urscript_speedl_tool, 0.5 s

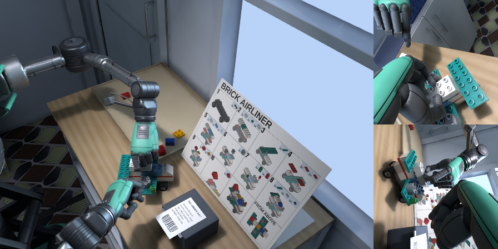R -119 755 511, 62 71 34, -13 -34 93, 0, tips 21 44 80, 17 48 124, 6 44 75, -10 40 66, -22 39 60. L -133 790 659, 1 100 -1, 4 1 100, 8, tips 18 -30 107, 18 -62 108, 7 -45 63, -10 -43 56, -22 -42 51. Base. Camera 1717, 0 69 72, 100 0 0

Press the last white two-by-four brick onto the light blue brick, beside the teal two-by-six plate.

speedl(in_tool([0.000, 0.000, 0.000, 0.00, 0.00, 0.00]), a=5) # right
rq_move(255) # right
set_thumb([0.000, 0.000, 0.000]) # right
set_index([0.000, 0.000, 0.000]) # right
set_middle([0.000, 0.000, 0.000]) # right
set_ring([0.000, 0.000, 0.000]) # right
set_little([0.000, 0.000, 0.000]) # right
speedl(in_tool([0.004, 0.000, 0.002, -0.01, 0.00, -0.01]), a=5) # left
rq_move(255) # left
set_thumb([0.000, 0.000, 0.000]) # left
set_index([0.000, 0.000, 0.000]) # left
set_middle([0.000, 0.000, 0.000]) # left
set_ring([0.000, 0.000, 0.000]) # left
set_little([0.000, 0.000, 0.000]) # left
set_base([0.000, 0.000, 0.000])
